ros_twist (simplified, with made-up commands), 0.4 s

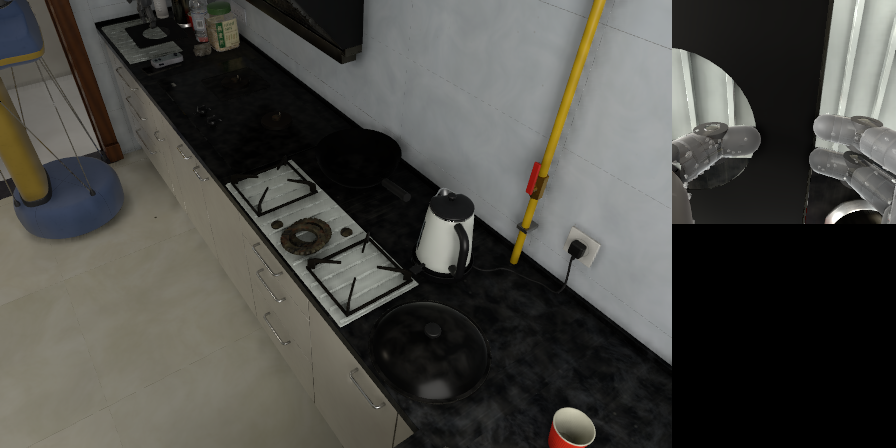R 667 52 96, 0 6 -100, -9 99 6, 41, tips 0 -31 160, 15 33 160, -15 32 160. Base. Camera 292 -2694 1114, 34 65 -68, 88 -47 -1

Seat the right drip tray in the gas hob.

twist: {linear: {x: 0.020, y: -0.013, z: 0.010}, angular: {x: 0.00, y: 0.00, z: 0.00}}
gripper: {position: 0.026}
thumb: {thumb_x: 0.000, thumb_y: 0.000, thumb_z: 0.000}
index: {index_x: 0.000, index_y: 0.000, index_z: 0.000}
middle: {middle_x: 0.000, middle_y: 0.000, middle_z: 0.000}
cmd_vel: {linear: {x: 0.000, y: 0.000}, angular: {z: 0.000}}
